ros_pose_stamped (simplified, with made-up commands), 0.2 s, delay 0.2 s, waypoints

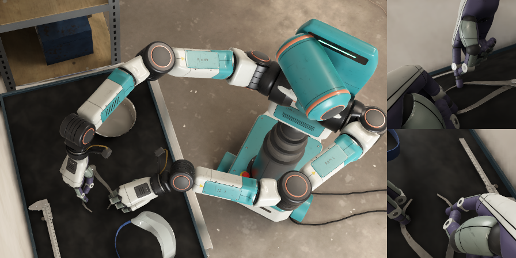R 624 -460 23, -30 23 -92, 94 -8 -33, 0, tips 33 78 94, 35 101 119, 5 29 74, -8 26 69, -19 28 64. L 622 -378 5, 15 -51 -85, -80 43 -41, 0, tips 21 -45 80, 16 -61 122, 6 -37 86, -9 -31 78, -19 -32 70. Camera 1154 -27 1799, -42 -13 -90, -46 88 9
right_pose: {position: {x: 0.6242, y: -0.4604, z: 0.0228}, orientation: {x: -0.734, y: -0.651, z: 0.036, w: 0.191}}
right_gripper: {position: 0.0000}
right_thumb: {thumb_x: 0.0325, thumb_y: 0.0784, thumb_z: 0.0943}
right_index: {index_x: 0.0355, index_y: 0.1006, index_z: 0.1188}
right_middle: {middle_x: 0.0054, middle_y: 0.0288, middle_z: 0.0741}
right_ring: {ring_x: -0.0081, ring_y: 0.0258, ring_z: 0.0689}
right_little: {little_x: -0.0189, little_y: 0.0284, little_z: 0.0637}
left_pose: {position: {x: 0.6218, y: -0.3778, z: 0.0047}, orientation: {x: 0.458, y: -0.845, z: 0.272, w: 0.057}}
left_gripper: {position: 0.0000}
left_thumb: {thumb_x: 0.0215, thumb_y: -0.0453, thumb_z: 0.0796}
left_index: {index_x: 0.0161, index_y: -0.0613, index_z: 0.1221}
left_middle: {middle_x: 0.0062, middle_y: -0.0365, middle_z: 0.0864}
left_ring: {ring_x: -0.0090, ring_y: -0.0313, ring_z: 0.0784}
left_little: {little_x: -0.0194, little_y: -0.0324, little_z: 0.0704}

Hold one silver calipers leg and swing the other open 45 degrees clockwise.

right_pose: {position: {x: 0.6310, y: -0.4884, z: 0.0178}, orientation: {x: -0.792, y: -0.579, z: 0.031, w: 0.194}}
right_thumb: {thumb_x: 0.0328, thumb_y: 0.0779, thumb_z: 0.0949}
right_index: {index_x: 0.0246, index_y: 0.1158, index_z: 0.1132}
right_middle: {middle_x: 0.0054, middle_y: 0.0285, middle_z: 0.0739}
right_ring: {ring_x: -0.0086, ring_y: 0.0256, ring_z: 0.0681}
right_little: {little_x: -0.0185, little_y: 0.0294, little_z: 0.0657}
left_pose: {position: {x: 0.6258, y: -0.3748, z: -0.0048}, orientation: {x: 0.463, y: -0.844, z: 0.262, w: 0.057}}
left_thumb: {thumb_x: 0.0206, thumb_y: -0.0452, thumb_z: 0.0794}
left_index: {index_x: 0.0192, index_y: -0.0392, index_z: 0.1150}
left_middle: {middle_x: 0.0064, middle_y: -0.0366, middle_z: 0.0865}
left_ring: {ring_x: -0.0089, ring_y: -0.0311, ring_z: 0.0790}
left_little: {little_x: -0.0193, little_y: -0.0325, little_z: 0.0705}
